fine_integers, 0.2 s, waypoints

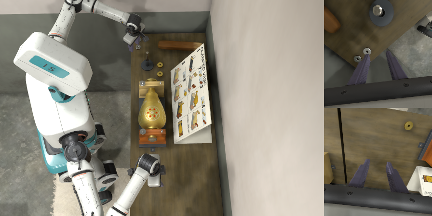R 344 -390 178, 18 -6 -98, 31 95 0, 46. L 464 380 82, -1 14 -99, -81 -58 -7, 46. Base. Camera 199 -742 1769, 15 39 -91, 94 -34 2
34387,-39024,17809,4561,29170,-395,4640,46364,38049,8167,-26912,13718,1069,4560,0,0,0

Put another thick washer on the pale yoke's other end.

34448,-39019,17776,4561,29176,-409,4640,50746,44963,4719,-22353,19994,1902,4559,-12,0,-1
